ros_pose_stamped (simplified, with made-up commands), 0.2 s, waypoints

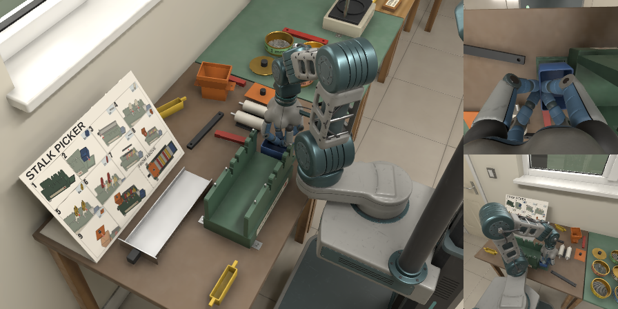R 376 -81 62, 0 0 -100, 72 70 0, 6, tips 0 -13 154, 11 0 154, 0 12 154, -11 0 154. Camera 43 846 1115, 31 -58 -75, -88 -47 0
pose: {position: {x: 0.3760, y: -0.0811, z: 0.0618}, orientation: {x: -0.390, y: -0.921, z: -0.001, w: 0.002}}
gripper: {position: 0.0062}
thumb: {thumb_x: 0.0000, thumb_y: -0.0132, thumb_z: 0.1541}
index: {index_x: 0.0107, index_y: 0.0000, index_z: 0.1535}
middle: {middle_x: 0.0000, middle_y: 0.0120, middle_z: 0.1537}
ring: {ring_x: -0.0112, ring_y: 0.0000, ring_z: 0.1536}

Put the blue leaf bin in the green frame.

pose: {position: {x: 0.3790, y: -0.0802, z: 0.0492}, orientation: {x: -0.406, y: -0.914, z: -0.004, w: -0.001}}
gripper: {position: 0.0000}
thumb: {thumb_x: 0.0000, thumb_y: -0.0061, thumb_z: 0.1507}
index: {index_x: -0.0072, index_y: 0.0010, index_z: 0.1424}
middle: {middle_x: 0.0000, middle_y: -0.0061, middle_z: 0.1422}
ring: {ring_x: 0.0077, ring_y: 0.0010, ring_z: 0.1416}
